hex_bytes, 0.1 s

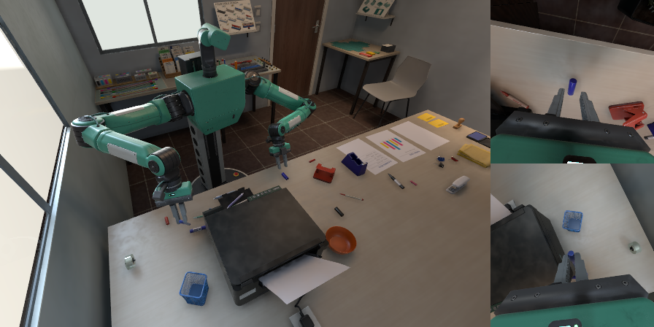R -224 628 433, 12 94 -33, -98 6 -19, 11. L 193 864 945, 18 90 -39, 90 1 43, 32. Base. Camera 927, -1 67 75, 100 2 0

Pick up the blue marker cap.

9088338D975882573AFFF800800800800800800B6A800800800
